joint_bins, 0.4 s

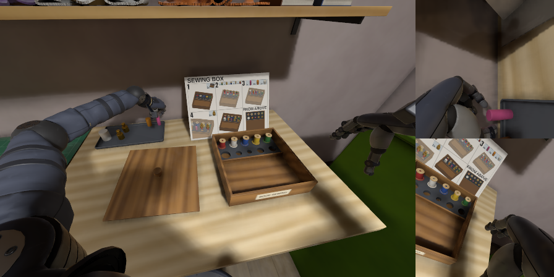R joints -22 130 32 118 105 -44 33, 494 -225 1036, 0 0 -100, 94 34 0, 96, tips 15 -12 123, 21 106 124, 4 106 125, -13 107 122, -28 104 102. L joints 80 62 -83 69 70 -45 -17, 676 520 864, 16 42 -89, -93 37 0, 19, tips 15 -23 124, 15 -70 125, 7 -44 74, -10 -40 66, -21 -39 60. Torso joints 591. Base. Head 20 42. Camera 129 29 1310, 70 25 -67, 34 -94 0

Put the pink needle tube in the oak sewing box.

128 128 128 128 128 128 128 255 128 128 128 128 128 128 128 128 128 128 128 128 128 128 128 124 128 128 128 127 132 130 50 128 128 128 128 128 128 128 128 128 128 128 128 128 128 128 128 128 128 128 128 128
